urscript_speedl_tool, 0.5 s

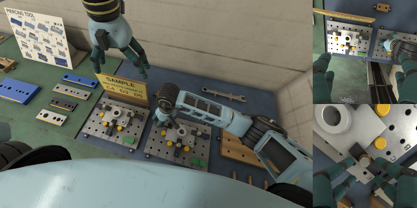R 40 576 230, 0 100 0, -88 0 -48, 35, tips 19 -26 131, 19 25 131, -19 25 131, -19 -24 131. L -95 257 261, 0 100 0, 99 0 -15, 112, tips 19 66 131, 19 -66 131, -19 -66 131, -19 66 131. Base. Camera 653, 0 87 49, 100 0 0

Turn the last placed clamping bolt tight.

speedl(in_tool([0.052, -0.102, -0.095, 0.00, 0.00, 0.00]), a=5) # right
rq_move(177) # right
set_thumb([0.000, 0.000, 0.000]) # right
set_index([0.000, 0.000, 0.000]) # right
set_middle([0.000, 0.000, 0.000]) # right
set_ring([0.000, 0.000, 0.000]) # right
speedl(in_tool([0.000, -0.001, 0.000, 0.00, 0.00, 0.00]), a=5) # left
rq_move(0) # left
set_thumb([0.000, 0.000, 0.000]) # left
set_index([0.000, 0.000, 0.000]) # left
set_middle([0.000, 0.000, 0.000]) # left
set_ring([0.000, 0.000, 0.000]) # left
set_base([0.000, 0.000, 0.000])
